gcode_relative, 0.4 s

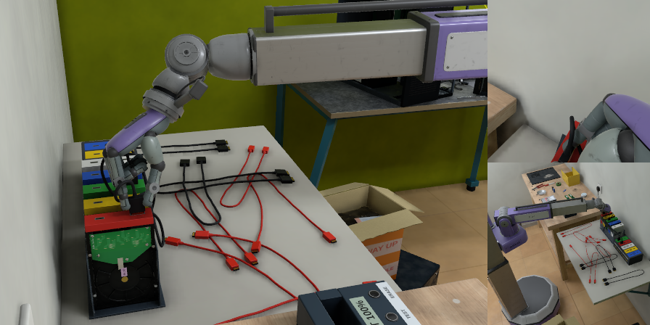R 815 -283 188, 8 38 -92, 98 -21 0, 0, tips 20 36 122, 15 67 123, 7 33 70, -8 29 64, -17 31 57. Base. Camera 1109 410 604, -52 -74 -43, -82 57 2

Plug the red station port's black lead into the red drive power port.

G91 G1 X-2.2 Y0.1 Z-1.5 A-0.2 B-0.5 C1.2 S0.0
